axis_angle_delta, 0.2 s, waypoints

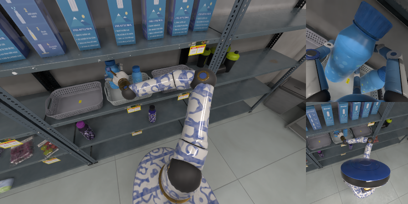R 680 147 581, 97 17 -15, 17 -98 2, 87, tips 0 -62 146, 36 24 146, -43 24 146. Base. Camera 14 126 1014, 62 -21 -75, -32 -95 0

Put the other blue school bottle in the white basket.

position: 1.7 -1.0 -0.3; rotation: 0.07 -0.54 0.84 0.7; gripper: 7.2; thumb: 0.1 2.2 -0.1; index: -1.1 -1.9 -0.4; middle: 0.3 -0.7 -0.1
